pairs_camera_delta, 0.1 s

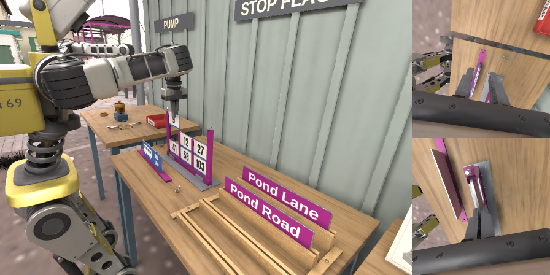R -145 -106 1004, -2 94 35, 80 -19 57, 3. L -378 -209 1082, -2 94 35, 80 -19 57, 30. Base. Camera 493, 3 -94 -35

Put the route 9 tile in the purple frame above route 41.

R: position x=-1 y=+36 z=+13 rotation rx=+0.1 ry=+0.0 rz=+0.0 grip=-3
